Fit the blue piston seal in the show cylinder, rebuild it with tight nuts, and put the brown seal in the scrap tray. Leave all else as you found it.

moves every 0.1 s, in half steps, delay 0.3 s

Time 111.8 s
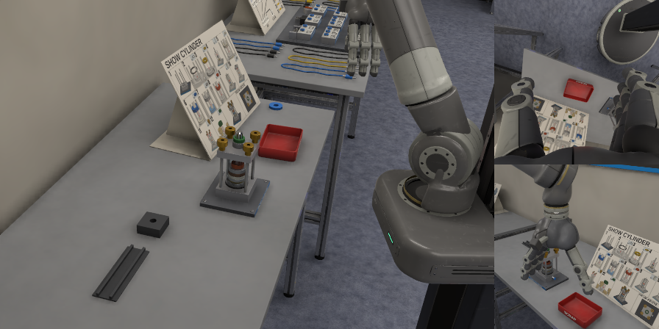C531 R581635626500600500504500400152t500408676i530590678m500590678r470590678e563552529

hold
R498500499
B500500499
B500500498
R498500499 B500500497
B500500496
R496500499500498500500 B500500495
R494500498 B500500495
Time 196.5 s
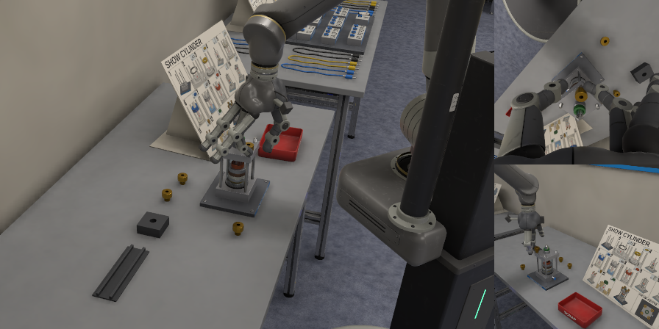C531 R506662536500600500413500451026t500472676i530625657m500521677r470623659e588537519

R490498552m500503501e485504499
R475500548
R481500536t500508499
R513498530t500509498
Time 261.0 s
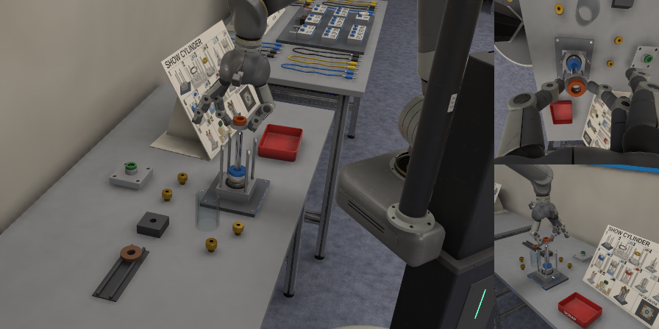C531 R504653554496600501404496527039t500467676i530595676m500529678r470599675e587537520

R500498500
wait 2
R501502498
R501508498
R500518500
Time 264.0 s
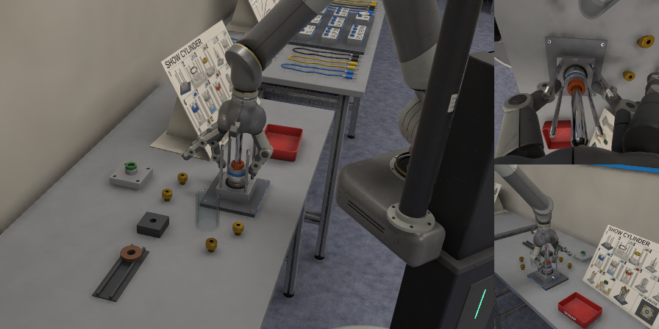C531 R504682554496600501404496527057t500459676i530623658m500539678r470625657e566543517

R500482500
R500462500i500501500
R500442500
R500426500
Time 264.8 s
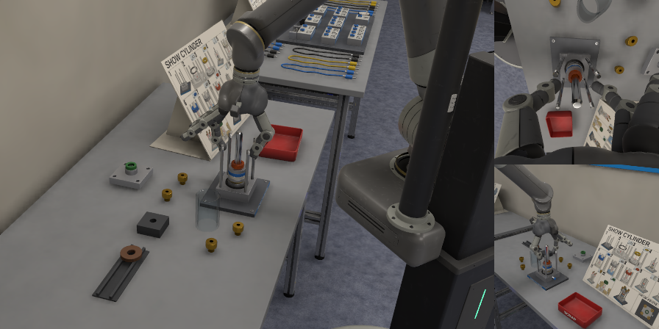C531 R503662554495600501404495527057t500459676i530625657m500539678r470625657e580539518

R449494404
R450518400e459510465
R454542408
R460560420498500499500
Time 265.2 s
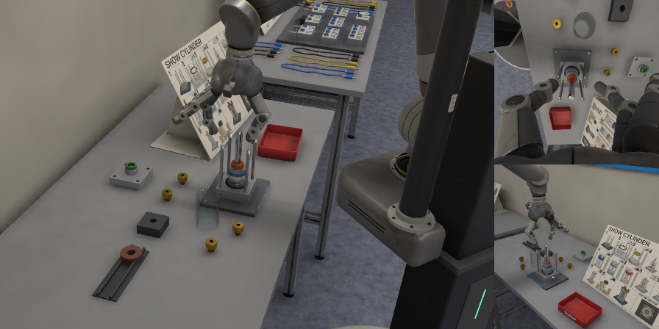C531 R495655537496600501404496527069t500453676i530625657m500545678r470625657e583538517

R474568448
R487568472
R496554488
R499536497
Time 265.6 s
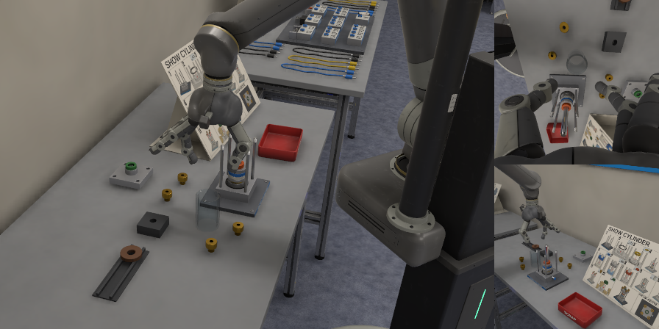C531 R488667523498600501404497527070t500453676i530625657m500546678r470625657e571542508

R500518500
hold
R502500501500500500500
hold
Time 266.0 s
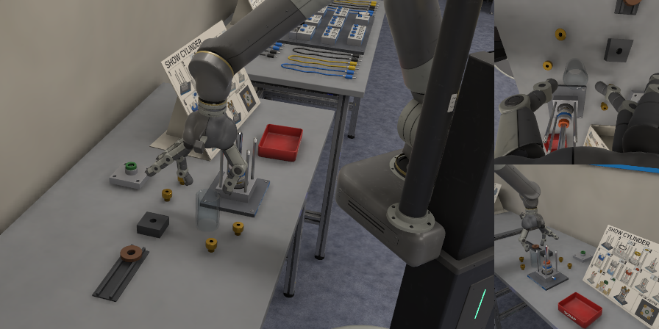C531 R487675521497600501404497527070t500453676i530625657m500546678r470625657e565545506

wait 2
R500522500
R501542503
R501546503
R502538501t500504500m500496500
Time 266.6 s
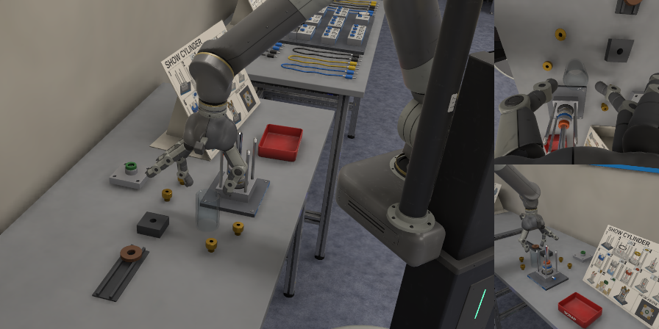C531 R487676521497600501404497527070t500453676i530625657m500546678r470625657e564545506

R500522500t500505500m500495500
R500506500m500495500
Rt500505500m500495500
Rt500505500m500495500
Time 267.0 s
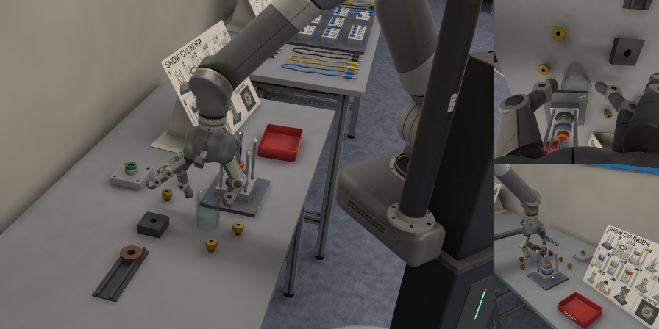C531 R488685522498600501404498527067t500454676i530625657m500544678r470625657e559548505

Rt500505500m500495500
Rt500505500m500494500
Rt500505500m500494500
Rt500502500m500495499
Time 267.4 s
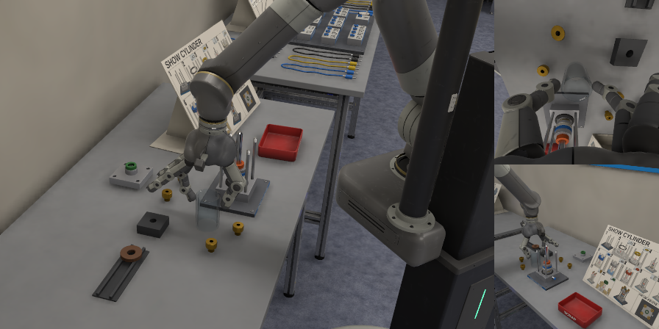C531 R488685522497600501404497527056t500459676i530625657m500538678r470625657e559548506

Rt500507498i500497503m500487496r500497503
Rt500513497i500493506m500479494r500493506
Rt500515496i500492507m500478493r500491508
Rt500516497i500492506m500477494r500492506
Ri500492506r500492506
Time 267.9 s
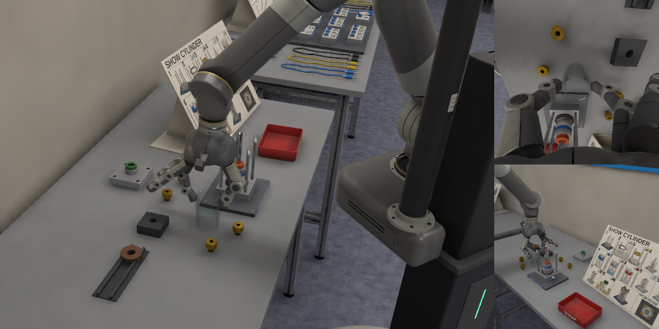C531 R488685522497600501404497527050t500461676i530623658m500535678r470623658e559548506

Ri500492506r500493505
Rt500515496i500492505
Ri500493505
R500498500
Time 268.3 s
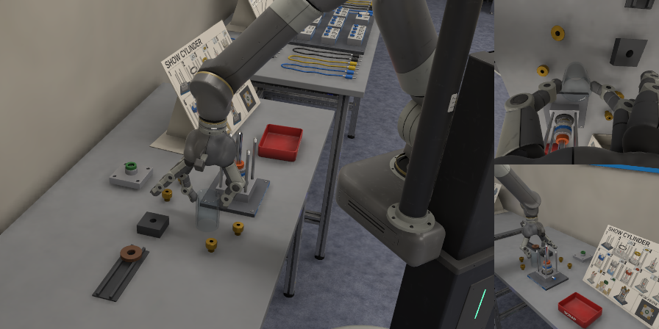C531 R488685522497600501404497527049t500462676i530612667m500535678r470608670e559548506

R500492500i500496502r500502499
R500484500i500501499
R500482500
R500476500i500498501m500476493
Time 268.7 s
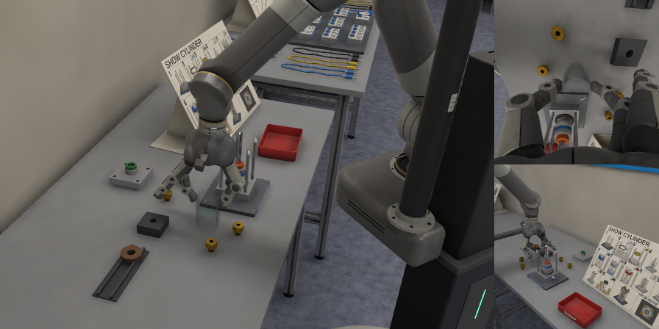C531 R488685522497600501404497527049t500463676i530605672m500535678r470606672e560548506

R500456500
R501432503
R506406508i500497502
R507388515e566474517
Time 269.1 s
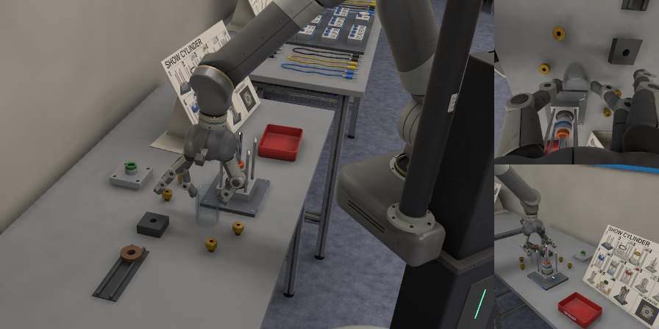C531 R487678522497600501404497527049t500463676i530604672m500535678r470608670e564545507

R513378528
R520380539i500500499
R529392561
R540410580
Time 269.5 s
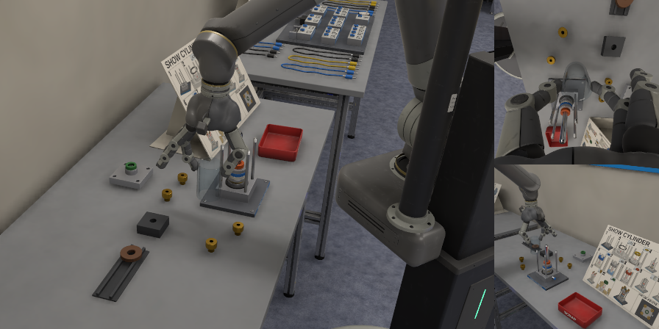C531 R489658524496600501404496527049t500463676i530601674m500535678r470608670e578540511

R547438595i500496502
R548466599i500494503
R540498580
R528518554
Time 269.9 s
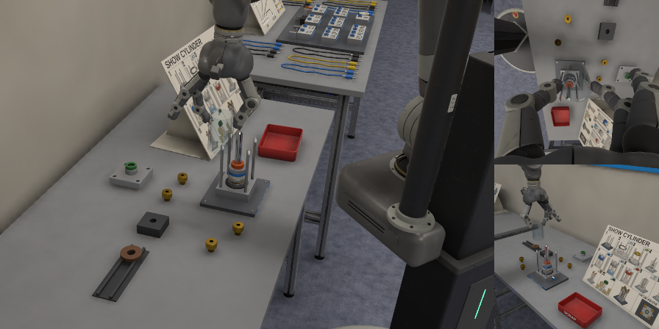C531 R497635542496600500404496527049t500463676i530601674m500535678r470608670e592536519

R514520526
R503512510
hold
hold
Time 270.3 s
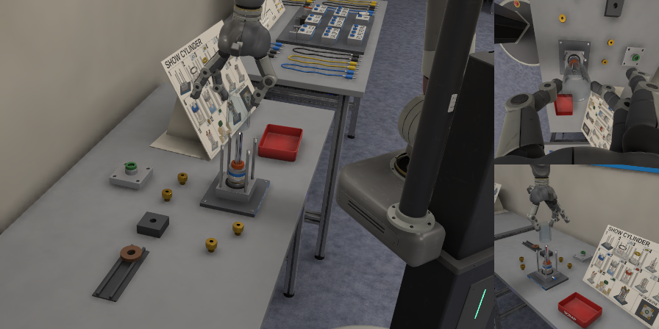C531 R504636554497600500404497527049t500463676i530596676m500535678r470608670e594536521

hold
R501502498
R503508499
R502520501
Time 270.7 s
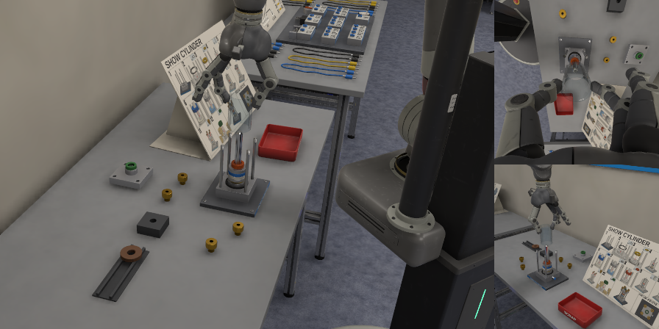C531 R504637554497600501404497527049t500463676i530596676m500535678r470608670e593536521

R500532500
R500544500
R500556500
R502570501
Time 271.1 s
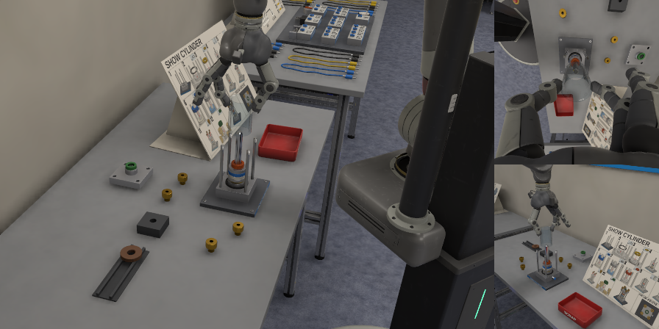C531 R504642554497600501404497527049t500463676i530595676m500535678r470608670e591537521

R500576500
R500566500e460508486
R502552501
R500542500
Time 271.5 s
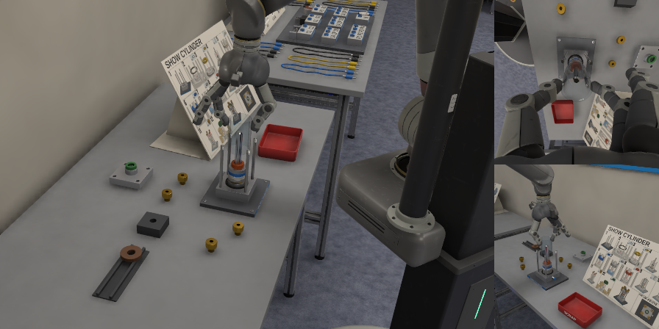C531 R504657554498600501404498527049t500463676i530595676m500535678r470608670e584538519

R502538501
R500536500
R500536500
R500534500
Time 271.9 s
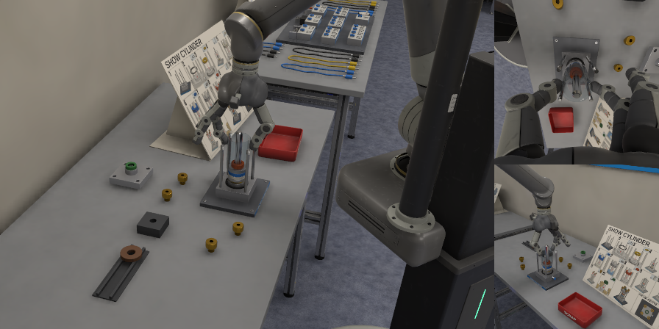C531 R504668554498600501404497527049t500463676i530595676m500535678r470608670e576540517

R500530500t500511498i500499500m500482496
R502516501t500504499i500499500m500494499
Rt500499500i500501500m500501500
Rt500498500i500501500m500502500
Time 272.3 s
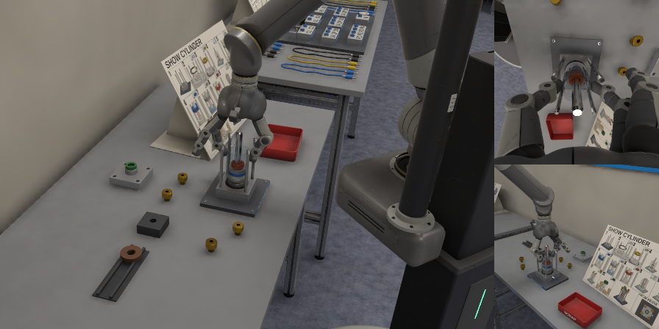C531 R504675554498600501404497527050t500463676i530595676m500535678r470608670e571542516

Rt500497500m500503500
Rt500496500m500503500
R500500500t500490500i500514492m500509500r500508494
Rt500492500i500520488m500507500r500512491
Rt500495500i500520487r500512490
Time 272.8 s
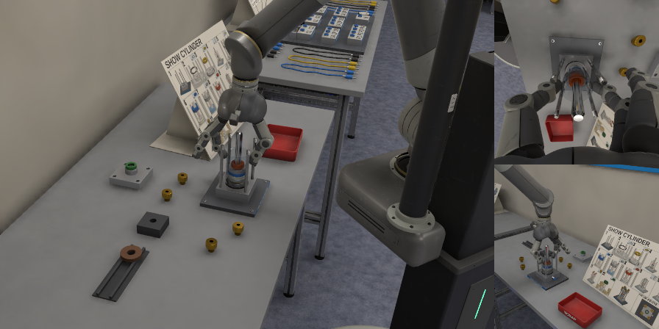C531 R504675554497600501404497527055t500460676i530596676m500538678r470608670e571542516

Ri500515489r500509493
Ri500511492r500505496
Ri500507494
Ri500504497r500505496
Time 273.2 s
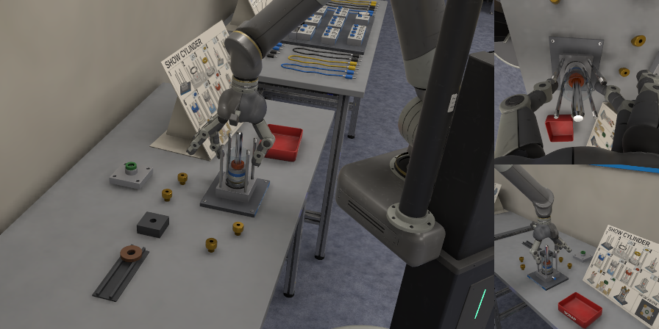C531 R504675554497600501404497527069t500453676i530615665m500545678r470619662e571542516

hold
Ri500501499
R500496500
R500476500r500502498
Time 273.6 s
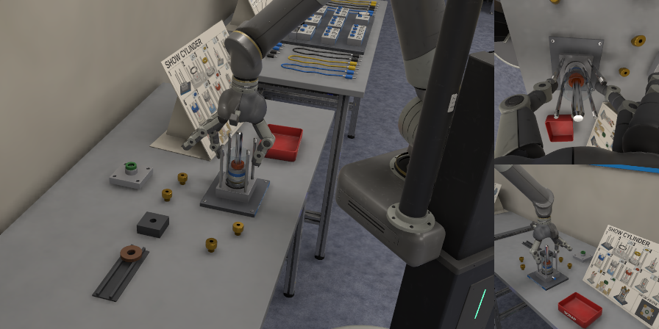C531 R504675554497600501404497527069t500453676i530624657m500545678r470624658e571542516

R500450500i500504497
R502422501i500503497
R496402501t500496500i500503497m500504500r500503497
R466402505t500491500m500509500
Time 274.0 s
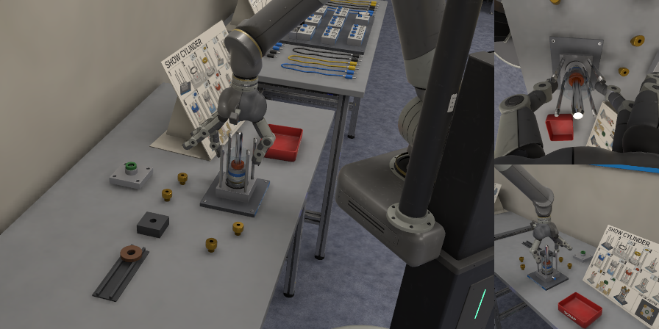C531 R504672554497600501404497527070t500453676i530621660m500545678r470623659e575540517

R434418513t500496500m500503500
R403450517t500490500m500509500e422522481
R385480521t500490500m500509500
R376500520
